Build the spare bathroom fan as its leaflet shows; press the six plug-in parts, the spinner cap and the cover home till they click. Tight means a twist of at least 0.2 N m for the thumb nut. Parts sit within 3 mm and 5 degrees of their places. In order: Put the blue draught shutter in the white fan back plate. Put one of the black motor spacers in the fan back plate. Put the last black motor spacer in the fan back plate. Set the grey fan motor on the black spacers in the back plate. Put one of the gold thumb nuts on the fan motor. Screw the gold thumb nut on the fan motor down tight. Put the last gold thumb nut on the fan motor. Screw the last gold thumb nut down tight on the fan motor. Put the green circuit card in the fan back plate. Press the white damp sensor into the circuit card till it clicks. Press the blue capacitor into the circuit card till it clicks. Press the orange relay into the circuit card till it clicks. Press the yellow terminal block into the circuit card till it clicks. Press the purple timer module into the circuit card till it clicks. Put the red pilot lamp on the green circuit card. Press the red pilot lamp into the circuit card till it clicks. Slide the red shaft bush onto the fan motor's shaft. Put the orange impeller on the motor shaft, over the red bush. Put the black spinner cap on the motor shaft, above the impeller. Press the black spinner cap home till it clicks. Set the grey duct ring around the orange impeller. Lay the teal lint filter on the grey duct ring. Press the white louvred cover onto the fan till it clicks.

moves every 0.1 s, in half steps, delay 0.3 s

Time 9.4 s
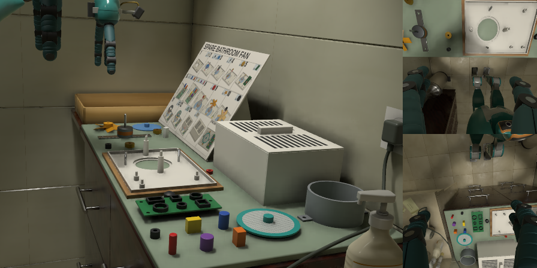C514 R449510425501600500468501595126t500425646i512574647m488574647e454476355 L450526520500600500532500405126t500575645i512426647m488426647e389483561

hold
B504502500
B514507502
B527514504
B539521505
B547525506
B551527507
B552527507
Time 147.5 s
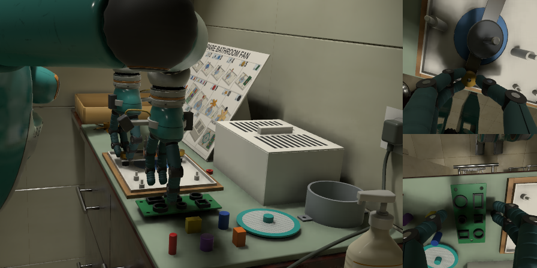C514 R491570449501600500463500593074t500454645i512545647m488545647e491500375 L464573507501600500542499409014t500517645i512486647m488486646e445512580

L502498501501590498500
L502500501500554500500
L502498501500520500500
hold
hold
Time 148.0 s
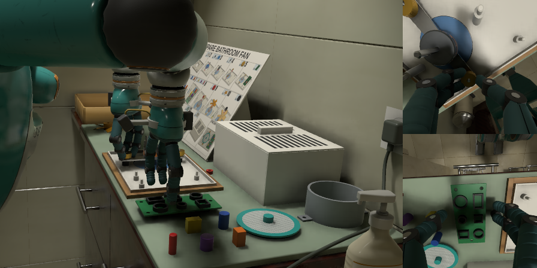C514 R491570449501600500463501593074t500454645i512545647m488545647e491500375 L464574507501600499453500412014t500516645i512486647m488485646e445511580

Lt500490496i500508497m500507497
L502500501500494500500t500497499i500503499m500502499
L502500501500462500500t500501500i500499500m500499500
L502498501500426500500t500502500i500498500m500498500e500498500
L500500500500404500500t500503500i500496500m500497500
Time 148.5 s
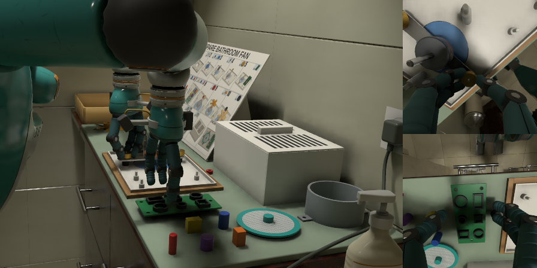C514 R491570449501600500463501593074t500454645i512545647m488545647e491500375 L464574507501600499453500412014t500517645i512486647m488485646e445511580

L500500500500396500500t500503500i500496500m500496500
L498500499500392500500i500496500
L500500500498392499500i500496500
L500500500498392499500i500498500
L500500500499390502500e500504500
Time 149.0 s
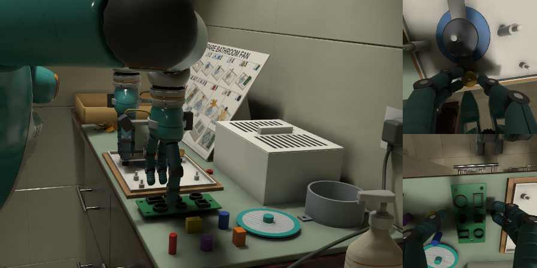C514 R491570449501600500463501593074t500454645i512545647m488545647e491499375 L464573507501600500535500406023t500521646i512481647m488481646e445513580

L498500499499392502500
L500500500500390500500
L500500500500390500500
L500502500500390500500
L500502500500392500500m500499500
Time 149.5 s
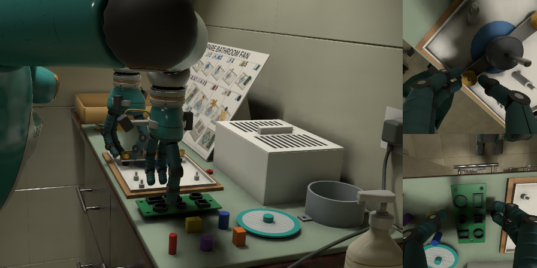C514 R491570449501600500463500593074t500454645i512545647m488545647e491500375 L464573507501600500598499478025t500522646i512479647m488480646e445515580

L500500500500392500500
L500500500498390499500e497506501
L500500500498392499500
L500500500500398500500
L500500500499410502500
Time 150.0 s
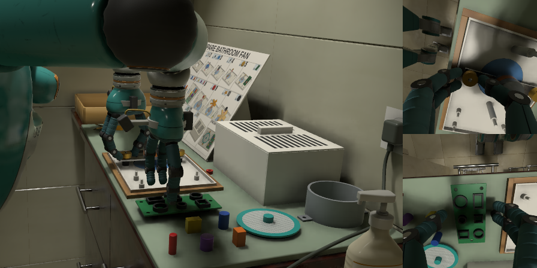C514 R491570449501600500463501593074t500454645i512545647m488545647e491499375 L464573507501600500570500571025t500522646i512479647m488479647e444518580

L500500500500444500500
hold
hold
hold
Lt500494500i500505500m500505500
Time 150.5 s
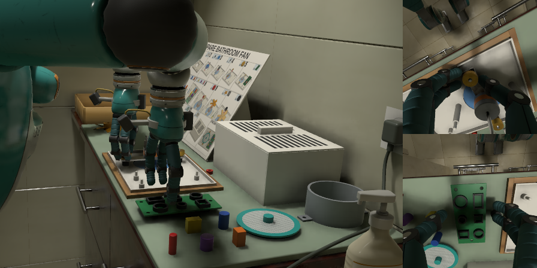C514 R491570449501600500463501593074t500454645i512545647m488545647e491499375 L464573507501600500515500599026t500522646i512479647m488479647e444520580

L500498500
Lt500499500i500505500
Li500506500m500505500
Li500506500m500505500
Li500501499m500505500
Lm500505500
Lt500497499i500503499m500501500
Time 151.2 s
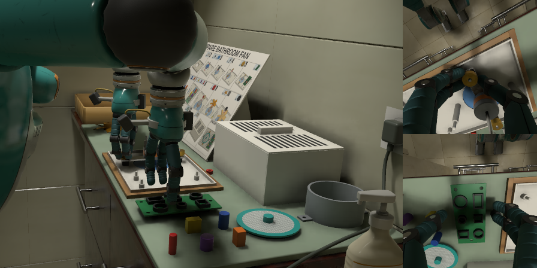C514 R491570449501600500463501593074t500454645i512545647m488545647e491499375 L464573507501600500516500599019t500521646i512485647m488485647e444520580

Lt500492497i500507498m500504498
Lt500488496i500510497m500507497
Lt500489496
Lm500507497
L500500500500520500500i500509497
L500500500500556500500
L500500500500586500500t500490496m500507497
